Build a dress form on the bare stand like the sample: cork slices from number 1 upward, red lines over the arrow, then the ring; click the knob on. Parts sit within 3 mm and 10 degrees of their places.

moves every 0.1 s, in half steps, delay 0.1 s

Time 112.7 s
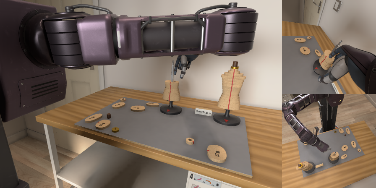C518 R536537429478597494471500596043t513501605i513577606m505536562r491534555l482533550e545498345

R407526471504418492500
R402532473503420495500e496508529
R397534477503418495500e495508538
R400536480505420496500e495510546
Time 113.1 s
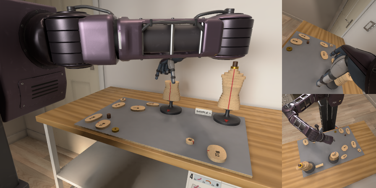C518 R522541424487599488431500572055t513493604i513586605m505536562r491534555l482533550e545499348

R399538483507418496500e491514555
R402536483507420499500e488510560
R402536483507420499500e484502568
R405536486507420499500
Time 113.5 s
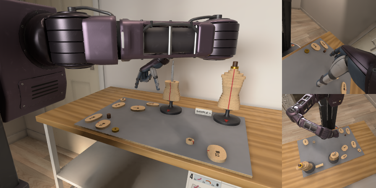C518 R501549420497599489402500520056t513493604i513586605m505536562r491534555l482533550e542501361

R406536488507420499500
R407536489507420502500
R409534491507420502500
R409536491505420503500
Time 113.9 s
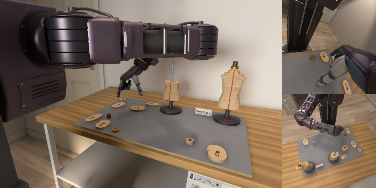C518 R486555418502600493404500474056t513493604i513586605m505536562r491534555l482533550e538504373

R409536491505420503500
R410538492504420505500
R417540494504424505500
R425542495504430505500
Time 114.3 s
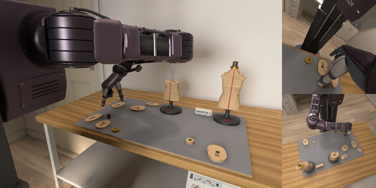C518 R469562416502600497431499428056t513493604i513586605m505536562r491534555l482533550e526507390

R442538494504446505500
R464534494503464503500
R483524496501484502500
R493512498500494500500
